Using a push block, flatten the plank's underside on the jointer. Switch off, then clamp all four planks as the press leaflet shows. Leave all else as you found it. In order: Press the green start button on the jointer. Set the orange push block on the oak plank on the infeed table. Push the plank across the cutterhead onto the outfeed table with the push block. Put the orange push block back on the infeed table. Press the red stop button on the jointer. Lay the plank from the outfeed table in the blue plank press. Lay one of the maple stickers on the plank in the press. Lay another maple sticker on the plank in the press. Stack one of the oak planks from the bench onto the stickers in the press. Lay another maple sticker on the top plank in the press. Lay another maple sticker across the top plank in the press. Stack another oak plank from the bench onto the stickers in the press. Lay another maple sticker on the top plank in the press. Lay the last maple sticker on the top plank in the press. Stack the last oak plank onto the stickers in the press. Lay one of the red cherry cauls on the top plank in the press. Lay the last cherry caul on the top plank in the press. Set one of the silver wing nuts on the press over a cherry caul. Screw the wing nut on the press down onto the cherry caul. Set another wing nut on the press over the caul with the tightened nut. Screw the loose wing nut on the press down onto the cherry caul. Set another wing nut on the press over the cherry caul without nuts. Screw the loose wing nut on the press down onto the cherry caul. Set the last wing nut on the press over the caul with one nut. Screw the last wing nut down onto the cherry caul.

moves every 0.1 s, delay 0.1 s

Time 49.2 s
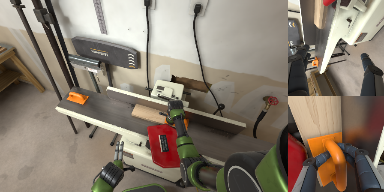C552 R548725376519584551528446579002t500492643i512511647m488510646e550655277 L467709305498564577501577436126t500575645i512426647m488426647e423650202

R478516506
R478516505
R479516505
R479516505
R479516506
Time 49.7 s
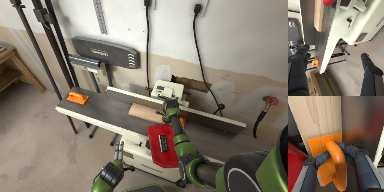C552 R543725377519584551528446579001t500492643i512511647m488510646e548655280 L467709305498564577501577436126t500575645i512426647m488426647e423650201

R478516506
R478516506
R478516506
R479516506
R479516506
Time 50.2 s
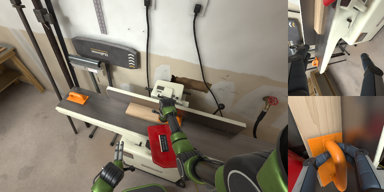C552 R537725380519584551528446579001t500492642i512511647m488510646e546654283 L467709305498564577501577436126t500575645i512426647m488426647e423650202

R478516506
R478516505
R478516505
R479516505
R479516506
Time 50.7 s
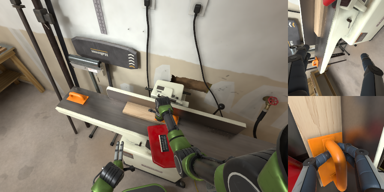C552 R531725381519584551528446579001t500492642i512511647m488510646e544652286 L467709305498564577501577436126t500575645i512426647m488426647e423650202

R479516506
R479516506
R478516506
R479516506
R479516506
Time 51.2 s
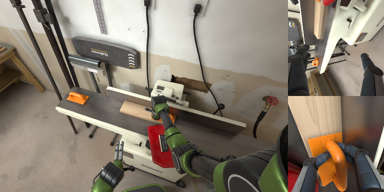C552 R525725384519584551528446579001t500492642i512511647m488510646e542651289 L467709305498564577501577436126t500575645i512426647m488426647e423650202

R479516505
R478516506
R479516506
R479516506
R479516506
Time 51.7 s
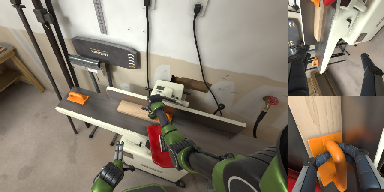C552 R519725386518584551528446579001t500492642i512511647m488510646e539649293 L467709305498564577501577436126t500575645i512426647m488426647e423650202

R479516505
R479516505
R479516506
R479516506
R479516506
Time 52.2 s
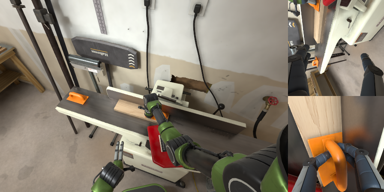C552 R514725388518584551528446579001t500493642i512511647m488510646e536647296 L467709305498564577501577436126t500575645i512426647m488426647e423650202

R479516506
R479516506
R482516504
R483516504
R485516503
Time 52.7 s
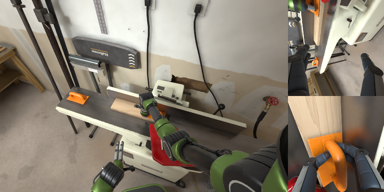C552 R507725390518584551528446579001t500492642i512511647m488510646e533644300 L468709305498564577501577436126t500575645i512426647m488426647e424650201

hold
R493516500
R496516499
hold
hold
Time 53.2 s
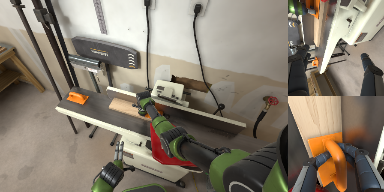C552 R505725391518584551528446579001t500492642i512511647m488510646e531643302 L467709305498564577501577436126t500575645i512426647m488426647e423650201

hold
hold
hold
hold
R492515501
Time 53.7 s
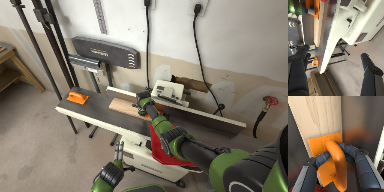C552 R505725391518584551528446579001t500492642i512511647m488510646e531643302 L467709305498564577501577436126t500575645i512426647m488426647e423650201

R486514502
R479514502
R475514499
R473513494
R471513490
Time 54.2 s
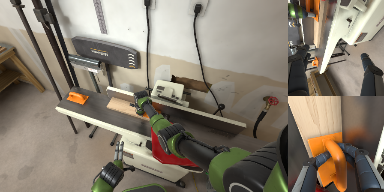C552 R499725392518584551528446579001t500492642i512511647m488510646e527639305 L467709305498564577501577436126t500575645i512426647m488426647e423650201

R471513487
R470512485
R470512484
R470512483
R471512483
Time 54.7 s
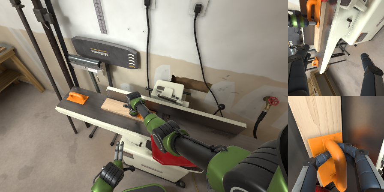C552 R488725389518584551528446579001t500492643i512511647m488510646e522637304 L467709305498564577501577436126t500575645i512426647m488426647e423650201

R472511484
R482505489
R494498494
R507495496
R516495494
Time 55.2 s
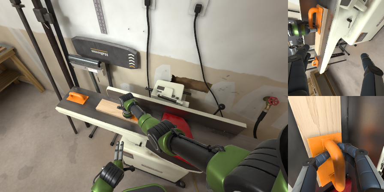C552 R480723385518584551528446579008t500486646i512511647m488510646e520637303 L468709304498564576501576436126t500575645i512426647m488426647e424650200

R524498490t500472504
R528501488t500478503
R524504489t500485502
Rt500490502
R509506496500500499500t500494501
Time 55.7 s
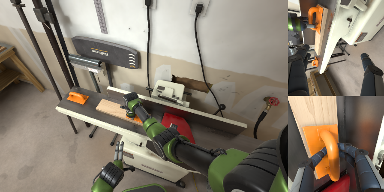C552 R488720383517585550528447580022t500472649i512511647m488510646e526643297 L468709304499564576501576436126t500575645i512426647m488426647e424650200

R506506498t500497501
Rt500500501
Rt500503500
Rt500504500
Rt500505499
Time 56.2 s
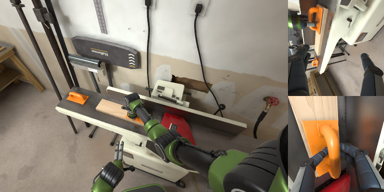C552 R489721382517585550528447580015t500478649i512511647m488510646e527643296 L468710304499565576501576436126t500575645i512426647m488426647e424650200

Rt500505499
R502501499t500496498i500509500m500509500
R501499498t500488498i500514500m500514500
R501497497t500489498
R501497496
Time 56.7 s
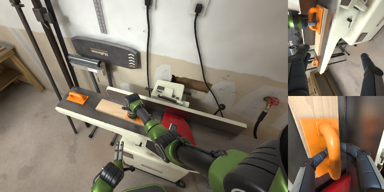C552 R489721382518585550528447580026t500476646i512520647m488520646e527643295 L468709304499565576501576435126t500575645i512426647m488426647e424650199

R501497496t500495499
R501497497
R501497497t500498500
R501496497t500503500
R501496496t500504501
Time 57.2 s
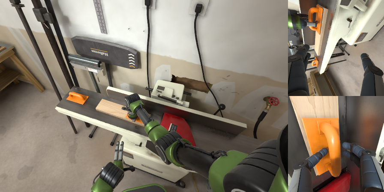C552 R489720381518585550528447580037t500470645i512524647m488524646e527644294 L468710304499565576501576435126t500575645i512426647m488426647e424650199

R501496496
R501497496
R501496497t500501500
R501495496
R500492494
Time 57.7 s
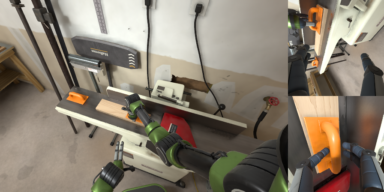C552 R489719380518585550528447580033t500474646i512524647m488524646e528645293 L468710304499565576501576435126t500575645i512426647m488426647e424650199

R499489493
R498487492
R499489493
hold
R500496497
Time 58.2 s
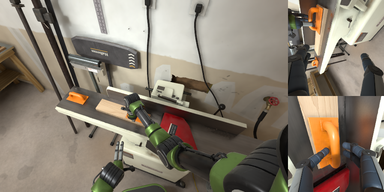C552 R489715377518585550528447580033t500474646i512524647m488524646e529647290 L468710304499565576501576436126t500575645i512426647m488426647e424650200

hold
hold
hold
hold
Rt500505500i500495500m500496500
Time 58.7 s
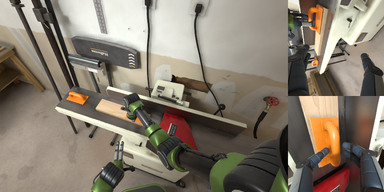C552 R489715377518585550528447580033t500474646i512524647m488524646e529647290 L468710304499565576501576435126t500575645i512426647m488426647e424650199

hold
Rt500505500i500495500m500496500
Rt500505500i500495500m500496500
Rt500505500i500495500m500496500
Rt500501500i500495500m500496500
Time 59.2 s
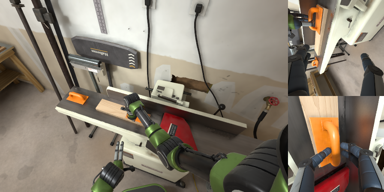C552 R489715377518585550528447580021t500480646i512518647m488519646e529647290 L468710304499565576501576435126t500575645i512426647m488426647e424650199

Ri500500499m500496500
Rt500504499i500497499m500499500
Rt500518493i500487495m500490496
Rt500529485i500477490m500480491
Rt500534480i500472487m500475488
